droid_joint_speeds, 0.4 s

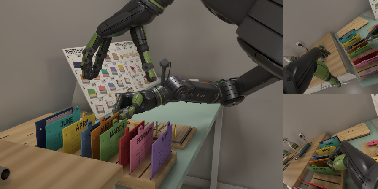R joints 46 34 -57 105 -149 31 -75, 546 21 83, 13 93 -34, 99 -14 -1, 0, tips 15 40 124, 17 52 125, 7 43 68, -10 40 61, -21 40 55. L joints 113 60 -83 116 82 -88 56, 457 240 240, 0 0 -100, -100 0 0, 96, tips 15 12 123, 21 -106 124, 4 -106 125, -13 -107 122, -28 -104 102. Torso joints 333. Base. Camera 261 763 331, 27 -93 -23, -96 -29 2

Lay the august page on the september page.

[0.23, 0.47, 0.00, 0.23, 0.52, -0.05, -0.11, 1.00, 0.000, 0.000, 0.000, 0.000, 0.000, 0.000, 0.000, 0.001, -0.007, 0.000, 0.003, -0.006, -0.001, 0.000, -0.005, 0.00, 0.00, 0.00, 0.00, 0.00, 0.00, 0.00, 0.00, 0.000, 0.000, 0.000, 0.000, 0.000, 0.000, 0.000, 0.000, 0.000, 0.000, 0.000, 0.000, 0.000, 0.000, 0.000, 0.000, 0.000, 0.000, 0.000]
